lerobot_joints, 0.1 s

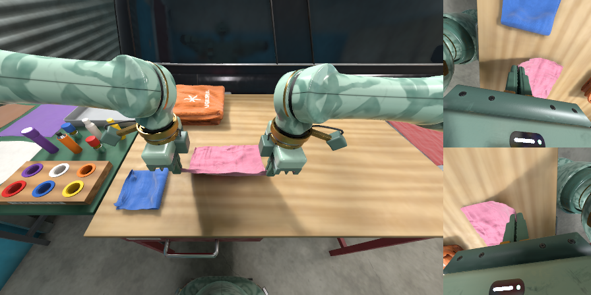R joints 109 38 -88 127 132 -112 36, 404 -126 927, 1 0 -100, -100 1 -1, 2. L joints 120 35 -99 125 132 -100 29, 405 114 936, 1 0 -100, 100 0 1, 3. Torso joints 221. Base. Head 0 49. Camera 197 0 1251, 66 0 -75, 0 -100 0
{"right_j1.pos": 108.8, "right_j2.pos": 38.5, "right_j3.pos": -88.0, "right_j4.pos": 127.0, "right_j5.pos": 132.3, "right_j6.pos": -112.0, "right_j7.pos": 35.6, "right_grip.pos": 2, "left_j1.pos": 120.3, "left_j2.pos": 35.5, "left_j3.pos": -98.5, "left_j4.pos": 125.4, "left_j5.pos": 132.2, "left_j6.pos": -100.2, "left_j7.pos": 29.0, "left_grip.pos": 2, "t1.pos": 220.7, "forward.pos": 0.0, "left.pos": 0.0, "turn_left.pos": 0.0, "pan.pos": 0.0, "tilt.pos": 48.7}

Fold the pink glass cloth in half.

{"right_j1.pos": 107.8, "right_j2.pos": 38.9, "right_j3.pos": -87.4, "right_j4.pos": 130.2, "right_j5.pos": 132.5, "right_j6.pos": -112.1, "right_j7.pos": 38.5, "right_grip.pos": 0, "left_j1.pos": 120.5, "left_j2.pos": 35.7, "left_j3.pos": -98.8, "left_j4.pos": 128.5, "left_j5.pos": 131.8, "left_j6.pos": -99.2, "left_j7.pos": 31.3, "left_grip.pos": 5, "t1.pos": 219.2, "forward.pos": -0.1, "left.pos": 0.0, "turn_left.pos": 0.0, "pan.pos": 0.0, "tilt.pos": 48.6}
